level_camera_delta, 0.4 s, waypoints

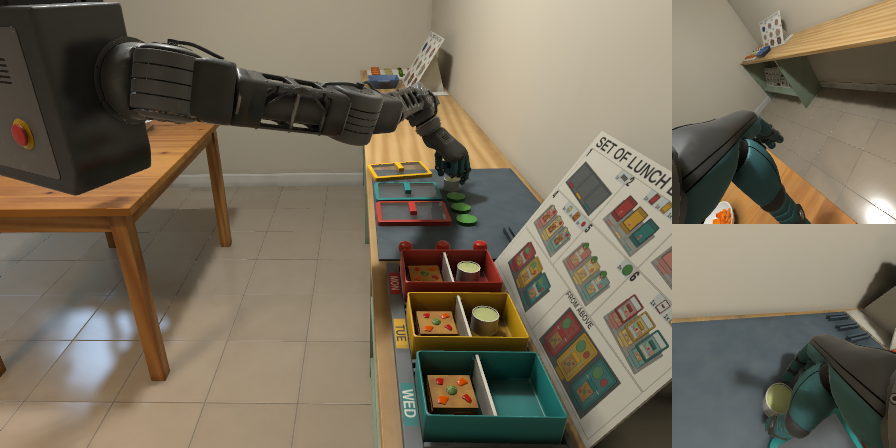R 291 451 1175, 12 96 25, 70 10 -71, 32, tips 15 14 124, 15 79 125, 6 43 74, -10 41 66. L -632 258 1333, 0 100 0, -49 0 -87, 96, tips 15 12 123, 21 -106 124, 4 -106 125, -13 -107 122. Base. Camera 495, -1 44 90, 100 3 0

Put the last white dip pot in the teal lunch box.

R501506499500500500501t500500500i500500500m500500500r500500499 L500500500 B500500500
